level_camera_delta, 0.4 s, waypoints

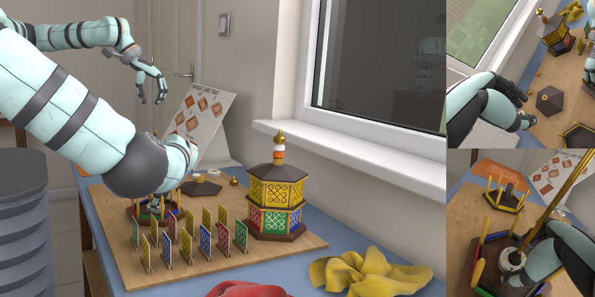R -151 375 907, -34 94 9, 10 -6 99, 42, tips 13 8 104, 17 63 106, 3 62 105. L -193 144 1078, 0 100 0, -100 0 0, 23, tips 13 -21 105, 18 -57 106, 4 -57 105. Base. Camera 415, 1 25 97, 100 -3 0

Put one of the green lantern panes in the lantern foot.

R500457500500500500511t500499500i500508500m501512499 L500500500500500500499t500500500i500500500m500500500 B500500500
